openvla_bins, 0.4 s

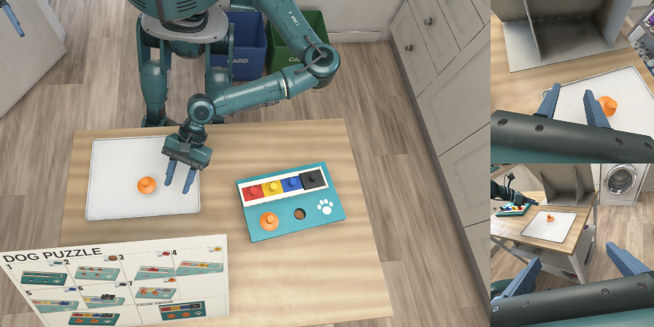R -622 -307 782, 43 88 21, -83 48 -27, 110. L -174 54 809, -34 87 35, -91 -40 11, 40. Base. Camera 876, 7 -40 -91

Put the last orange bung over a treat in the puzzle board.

128 128 128 128 128 128 255 66 112 139 125 141 159 93 128 128 128
